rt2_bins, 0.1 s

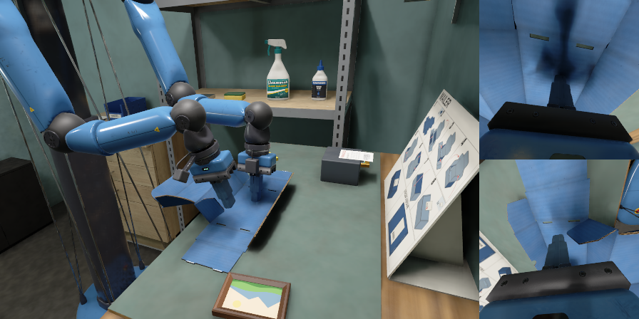R 550 -37 956, 27 17 -95, -95 -10 -29, 0. L 556 88 906, 2 -17 -99, 99 11 0, 0. Base. Camera 899 -533 1320, -49 78 -39, 86 51 -5

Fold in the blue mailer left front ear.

0 141 117 134 128 133 128 255 128 128 128 128 128 128 254 128 128 128
